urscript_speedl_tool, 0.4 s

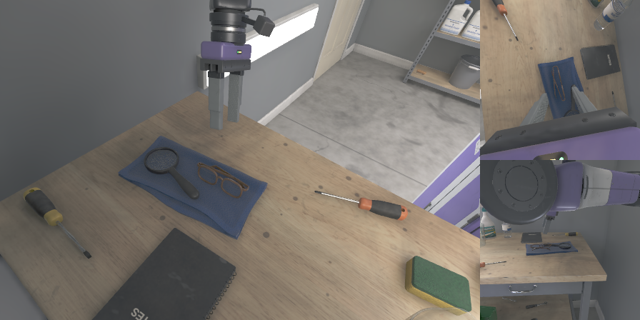R -5 333 430, 1 92 -38, -50 -33 -80, 57. Camera 499, 6 72 69, 100 -8 0

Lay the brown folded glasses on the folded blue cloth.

speedl(in_tool([0.002, 0.001, -0.011, 0.00, 0.00, 0.00]), a=5)
rq_move(57)
